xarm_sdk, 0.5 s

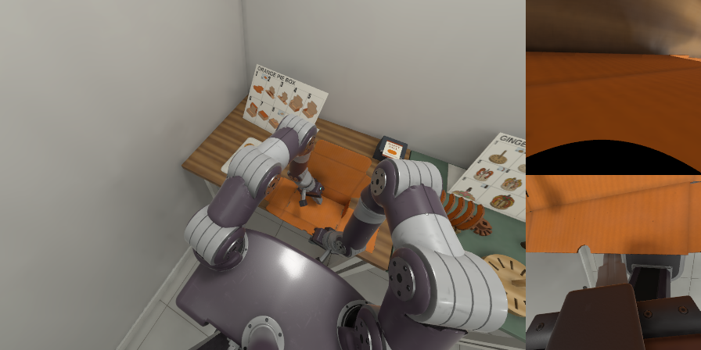R 275 -31 46, 12 36 -93, 5 -93 -35, 0. L 463 9 17, 13 -55 -82, -1 -83 56, 0. Base. Camera -1 35 840, 47 27 -84, 50 -87 0
right.set_servo_cartesian([275.4, -30.5, 45.9, -159.1, -7.2, 0.0])
right.set_gripper_position(0)
left.set_servo_cartesian([462.9, 9.1, 16.5, 146.0, -6.8, 3.7])
left.set_gripper_position(0)
base.move(0.0, 0.0, 0.0)

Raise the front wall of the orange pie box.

right.set_servo_cartesian([331.3, -31.8, 64.6, -154.9, -2.7, -1.9])
right.set_gripper_position(3)
left.set_servo_cartesian([460.8, 9.4, 10.0, 146.5, -6.6, 3.4])
left.set_gripper_position(3)
base.move(-0.1, 0.0, 0.0)
